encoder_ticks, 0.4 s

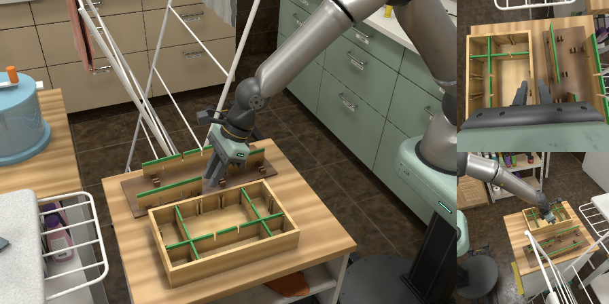R joints 20 34 10 100 2 20 -16, 658 -113 108, 45 1 -89, 1 -100 0, 22. Torso joints 526. Camera 916 617 787, -30 -73 -61, -93 38 0
2273,2441,2157,3183,2076,2277,1867,22,526

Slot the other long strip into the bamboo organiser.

2440,2482,2232,3123,2088,2319,1727,22,526
